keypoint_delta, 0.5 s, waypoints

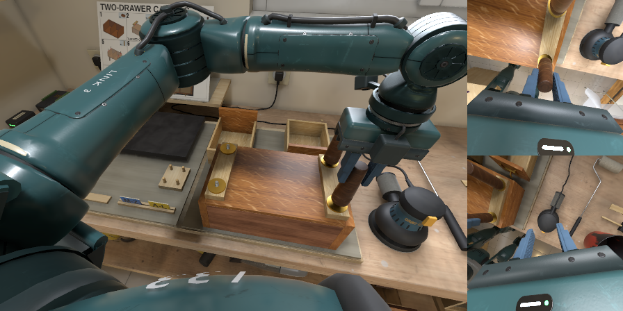R 424 230 272, -14 95 26, 90 1 44, 44. L 210 293 241, -1 100 0, 98 1 -19, 27. Base. Head 26 45. Camera 541, 0 71 71, 100 0 0

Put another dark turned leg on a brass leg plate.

R500500499500500501500500501 L500509500474500505527500495 B500500500
